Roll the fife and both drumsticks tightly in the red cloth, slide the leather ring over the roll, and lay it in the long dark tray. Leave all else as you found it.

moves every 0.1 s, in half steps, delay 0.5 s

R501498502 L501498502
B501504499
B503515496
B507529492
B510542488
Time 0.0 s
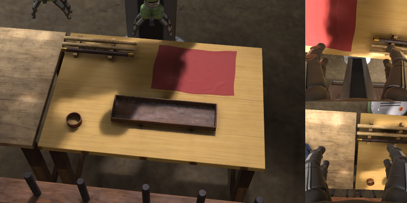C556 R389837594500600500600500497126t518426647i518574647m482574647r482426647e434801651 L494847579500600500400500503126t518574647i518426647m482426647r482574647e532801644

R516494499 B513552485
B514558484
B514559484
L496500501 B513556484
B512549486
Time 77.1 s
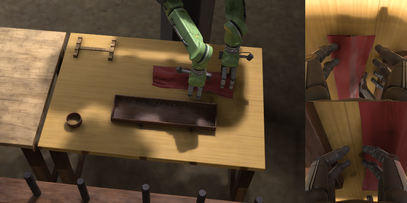C556 R539888531500600500526500596033t518475646i518524647m482523646r482476647e507810600 L573885543496597474488474404079t518548647i518453647m482453647r482547647e582826636

R388492474489470529500 L447492488i500502500
R383496472489468531500 L427500482
R381498472489466531500 L413506479
R381498472487466532500 L408508478
R382496474487468532500 L408508478
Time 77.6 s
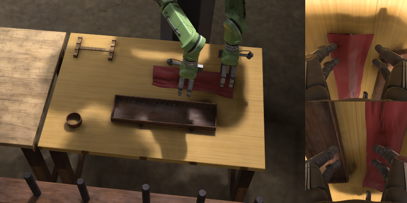C556 R523877528490599495514507599078t518453646i518547647m482546647r482454647e501811604 L571882543496597474488474404081t518547647i518451647m482452647r482547647e582826636

R382496474487468532500 L413506479
R382498474487466532500 L420510482
R382498474487466532500 L445516493
R382498474487468532500 L470520506
R384498474486468532500 L491518518
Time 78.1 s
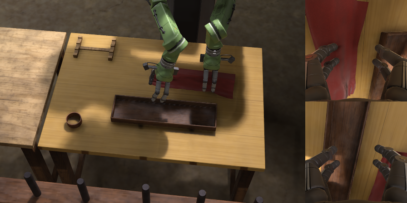C556 R492876520468592479481516597079t518452646i518547647m482547647r482453647e494815609 L549883537497597474488474404079t518547647i518452647m482453647r482547647e578825626

R384496474486466532500 L501512527
R384498474487466530500 L507506534
R382498474487466530500 L508502535
R381498472485466530500 L506502536
R384498474485468530500 L505502534m500498500
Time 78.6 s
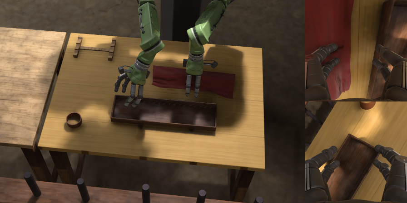C556 R463875513455580460453516587079t518452646i518547647m482547647r482452647e487819614 L536887535497597474488474404079t518547647i518453647m482453647r482547647e573825620

R391498476487470530500 L505502534m500497500
R406498479489474525500 L507500534
R439498487492482515500 L506500530i500498500
R473496496496492508500 L506496523m500496499
R494496500 L504482520
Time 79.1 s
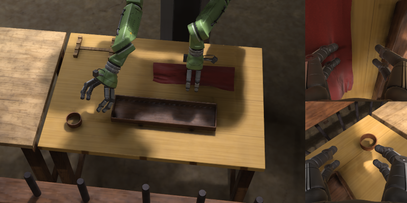C556 R432874505452562438425508566079t518452646i518548647m482547647r482452647e479822618 L537888543496597474488474404078t518547647i518454647m482455647r482547647e576826626

R500496500498500501500 L503472522i500499500
L499472534
L496480550i500501500m500501500
L494490551
L496494539m500502501
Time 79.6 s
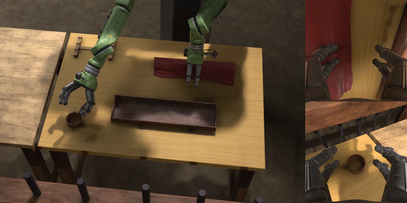C556 R415874500454550427415500553079t518452646i518548647m482547647r482452647e471821616 L538887551496597474488474404079t518548647i518452647m482453646r482547647e580827633

L499498522
hold
hold
hold
L501498502
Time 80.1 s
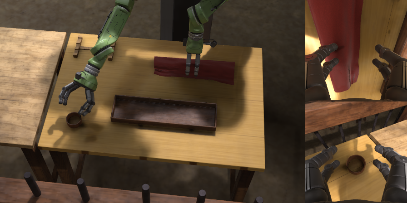C556 R415874500454550427415500553079t518452646i518548647m482547647r482452647e471821616 L537882561496596474488474404079t518547647i518453647m482452646r482547647e584826640

hold
hold
R503498503
hold
L501498502
hold
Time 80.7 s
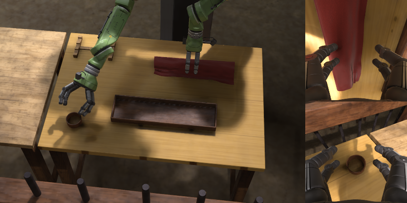C556 R415874500454550427415500553079t518452646i518548647m482547647r482452647e471821616 L537882562496597474488474404079t518547647i518453647m482453647r482547647e584826640

hold
L504502492508500499500
L506506479516500499500
L507510464526500496500
R500498500 L507516458532500496500
L504516463528500497500
L505516477518500498500
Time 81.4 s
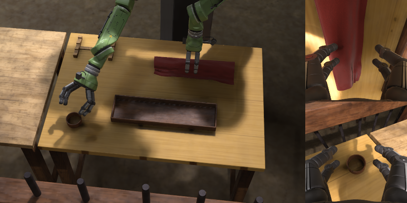C556 R416874501454550427415500553079t518452646i518548647m482547647r482452647e471821616 L537882561497597476488476404079t518547647i518453647m482453647r482547647e584826639

L504516494508500497500
L503514503502500499500
L502508512
L503506516
L505506521m500499500
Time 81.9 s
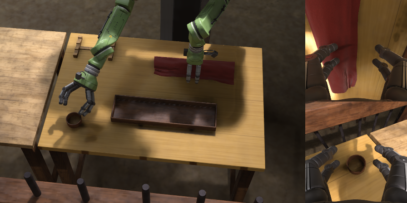C556 R415874500454550427415500553079t518452646i518548647m482547647r482452647e471821616 L538886553499600498488498401079t518547647i518453647m482453647r482547647e575824625

L506506523i500499500
L504506526
L504504526
L504502526
L504500524i500501501
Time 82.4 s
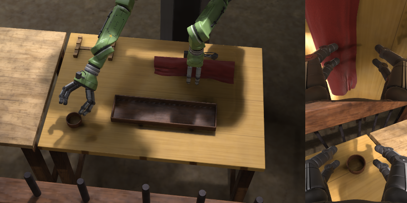C556 R415874501454550427415500553079t518452646i518548647m482547647r482452647e471821616 L539888555500600501488501401078t518547647i518453646m482453647r482547647e575824623

L505496521
L504490520
L503480520
L499472522
L498476537
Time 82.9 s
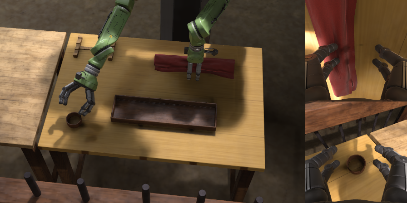C556 R415874500454550427415500553079t518452646i518548647m482547647r482452647e471821616 L539888561500600500488500401078t518548647i518453646m482454646r482547647e577825628

L496484550
L496490550i500500499
L496492537
L498498520
L500500506
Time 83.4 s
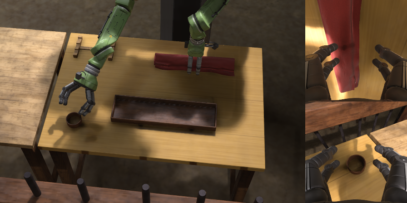C556 R415874500454550427415500553079t518452646i518548647m482547647r482452647e471821616 L539883567500600500488500401078t518547647i518453647m482453647r482547647e580824633

hold
hold
hold
hold
L503500501
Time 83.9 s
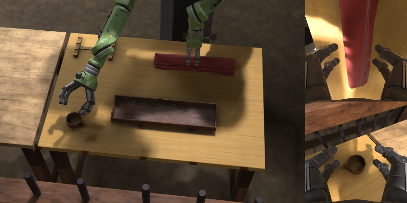C556 R415874501454550427415500553079t518452646i518548647m482547647r482452647e471821616 L538882575500600500488500401078t518547647i518453646m482453647r482547647e583824638

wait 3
R499506498 L501508502
R496514493 L501518502500498500500
R493526485 L503528501500496500500
R489530480 L502532499500494500500
R493534485 L500530500
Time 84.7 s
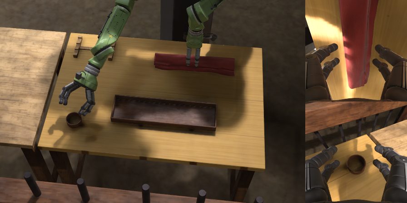C556 R415874500454550427415500553079t518452646i518548647m482547647r482452647e471821616 L538882574500600500488500401078t518547647i518453646m482453647r482547647e583824638

R497530491 L500526500
R499528498 L501520502
R500524500 L501514502
R501520502 L503508501
R503512501500498500500
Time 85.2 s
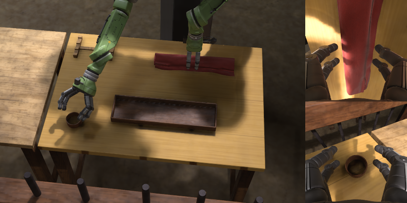C556 R413880497454550427415500553079t518452646i518548647m482547647r482452647e469819610 L538888574500600500491500400078t518547647i518453646m482453647r482547647e582825638

R503506503
hold
hold
hold
Lm500501500
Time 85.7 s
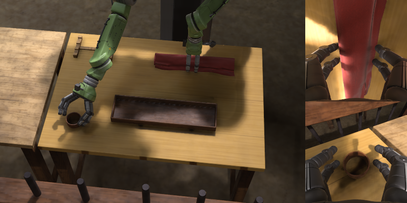C556 R413887496455550426415500553079t518452646i518548647m482547647r482452647e466818605 L538892574500600500491500400078t518547647i518453646m482453647r482547646e582826638

Rt500504500i500497500m500497500r500503500 Lt500498500i500503500m500503500r500497500
Rt500509500i500492500m500492500r500508500 Lt500492500i500509500m500509500r500491500
Rt500512500i500488500m500488500r500512500 Lt500488500i500513500m500512500r500488500
Rt500502500i500496500m500496500r500504500 Lt500489500i500512500m500512500r500488500
Rt500512498i500482497m500481497r500518497 L501502504t500488500i500512500m500512500r500488500
Rt500503500i500497500m500497500r500503500 Lt500488500i500512500m500512500r500488500
Rt500507500i500490499m500489499r500511499 Lt500488500i500512500m500512500r500488500
Rt500498501i500504501m500497500r500503500 Lt500500499i500501500m500512500r500488500
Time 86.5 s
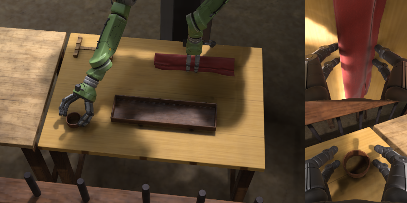C556 R413888496455550426415500552069t518458646i518543647m482543647r482457647e466818605 L538892574500600500491500400070t518543647i518457646m482456646r482544646e582826638

Rr500504500 Lt500492498i500510498m500510498r500491498
Rm500496500r500504500 Lt500480494i500527492m500527492r500474492
Rm500495500r500505500 Lt500469489i500542484m500541483r500460483
Rm500494500r500506500 Lt500467487i500545480m500544480r500457480
Li500544481r500460481
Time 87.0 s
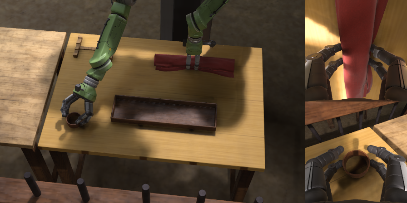C556 R413888496455550426415500552047t518468646i518531646m482537647r482463647e466818605 L538892574500600500491500400051t518532648i518465647m482466647r482533647e582826638

Rm500493499r500507499 Li500544481m500543481r500463483
Lt500479491i500531485m500531485r500471486
Rm500492499r500508499 L501498504
L502498506t500478491
Rm500491499r500508499 L503498508t500477490i500532484m500532484r500469485
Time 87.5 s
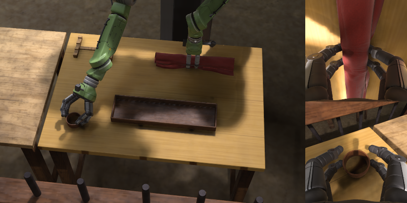C556 R413888496455550426415500552053t518466647i518535646m482538647r482463647e466818605 L538893574500600500491500400020t518517643i518481643m482482643r482515642e582826638

Rr500509499 Li500533483r500469484
Rm500490499 L501498504t500476489m500533483r500468484
Rm500489499r500510499 Lm500534482r500468483
R501494502 Lt500476488i500534481
R501486502m500489498 Li500535481r500468483
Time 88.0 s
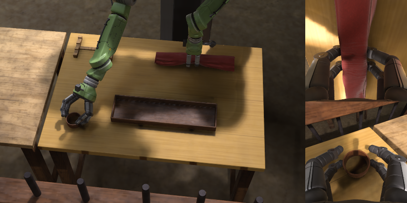C556 R413888496455550426415500552053t518466647i518535646m482537647r482463647e466818605 L539893575500600500491500400017t518516644i518483644m482483643r482515643e583826638

R499466503m500488498r500511498 Lt500476488
R501448502500502500500r500512498
R506436504501502497500m500488498
R512436511504504492500m500487498 Lm500535481r500467482
R530450528510510480500r500513498e520506533
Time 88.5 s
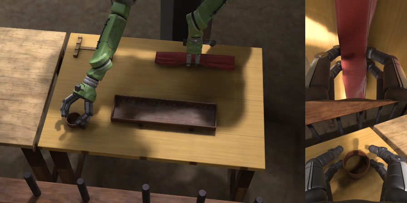C556 R413887496455550426415500552053t518466647i518535646m482537647r482463647e467818605 L539893575500600500491500400017t518515644i518483644m482483644r482515643e583826639

R551468546516518467500
R566480558521524457500m500486497r500514498
R573484562524526452500
R574486564525528449500m500485497
R572488564527528449500r500515497
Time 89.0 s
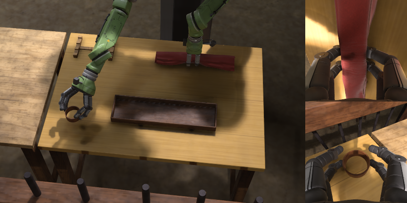C556 R415874498455554429416503555053t518466647i518535646m482537647r482463647e470818613 L539893575500600500491500400017t518516644i518483645m482483644r482514643e583826639

R570488565527528449500
R568490566527528449500m500485497r500516497
R568490566527528449500m500484497
R568490566527528449500r500516497
R569490568527528449500r500517497
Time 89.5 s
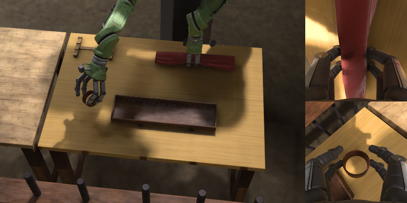C556 R431870512467579448432519571053t518466647i518535646m482536647r482463647e474818618 L539893575500600500491500400017t518516644i518483645m482483644r482514643e583826639

R569492568529528448500m500483497
R568494566529528448500
R568494566527528449500m500482497r500518497
R567494568527528449500
R567494566528526451500m500482496
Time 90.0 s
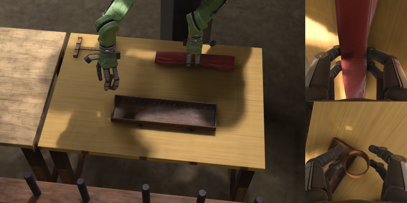C556 R452867531502597474466525591053t518466647i518535646m482537647r482463647e475813620 L539893575500600500491500400017t518516644i518483645m482483644r482514643e583826639

R554496556524522458500m500481496r500519497
R539498540518516471500
R520500523509510484500
Rm500480496r500520496
hold
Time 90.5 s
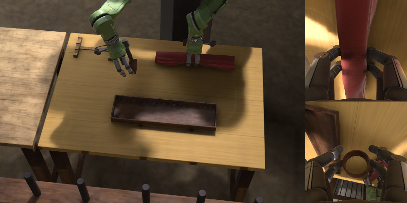C556 R470865546538592490495513599053t518466647i518535646m482536647r482464647e474813625 L539893575500600500491500400017t518516644i518483645m482483644r482514643e583826639

hold
Rm500479496r500521496
R501500502
R501502502
Rm500478495r500522495
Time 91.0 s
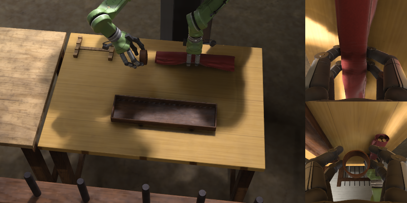C556 R479864555557582495509501600053t518466647i518535646m482536647r482464647e475815629 L539893575500600500491500400017t518516644i518483645m482483644r482514643e583826638

hold
R501500502
Rm500477495
Rr500523495
hold
Rm500476495 L501498502
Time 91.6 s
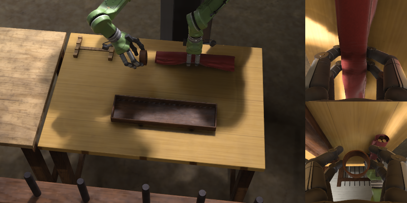C556 R479865555557582495509500600053t518466647i518535646m482536647r482464647e475815629 L539893575500600500491500400017t518516644i518483645m482483644r482514643e583826639

R501500504 L501496502499500503500
R504502507r500524495 L501492502499500504500
R508504510 L503488501500500506500t500475488
R508504512m500475494 L503482497501500508500
R508504512 L504476492501500510500
R508504512r500525494 L504470488500500513500t500475487
R510504511m500474494 L504472482501500515500
R510504509 L504472473503500514500
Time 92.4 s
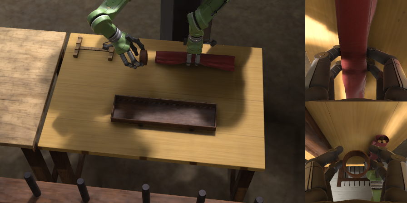C556 R480865556557582495509500600053t518466647i518535646m482536647r482464647e475815630 L539892575497600500491500400017t518516645i518483645m482483644r482514644e584826639

R508504510 L505474465502500512500
R508506512r500526494 L503476459500498513500
R508506512m500473493 L502478461499498511500i500535480
R508504512 L503480465501500508500i500536480m500536481
R508504512e504512507 L502484470501500508500t500479489m500537480r500466481e494496483
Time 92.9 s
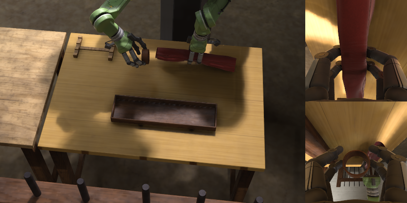C556 R482867559557582495509500600053t518466647i518535646m482536647r482464647e477816633 L539885571485599501491500400017t518515645i518483645m482483644r482514644e583826639

R508504510m500472493r500527493e502512506 L502486474500500506500i500529484e492498477
R507502508e501506504 L503490482501500504500
Re501504502 L501492489i500529483e496498489
Re500502500 Li500530482r500465480e499500496
Rm500471493r500528493 L500498500498500501500m500538479
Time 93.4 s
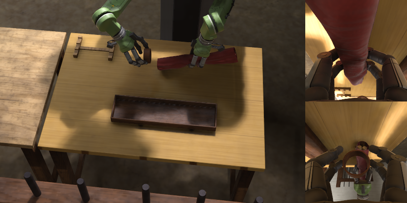C556 R483868561557582495509500600053t518466647i518535646m482536647r482464647e478817635 L540880562477597502491500400003t518509642i518490642m482483644r482514644e581825634

hold
Rm500471492
hold
Rm500470492
Rr500529492
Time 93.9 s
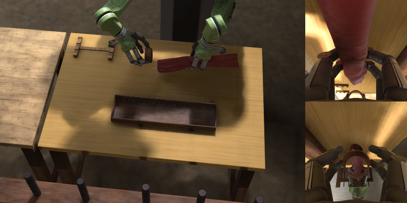C556 R484869562557582495509500600053t518466647i518535646m482536647r482464647e479819637 L540879558474597502491500400003t518509643i518490643m482483645r482514644e580825630

hold
hold
hold
Rr500530492
R501496502m500469491 L501496502
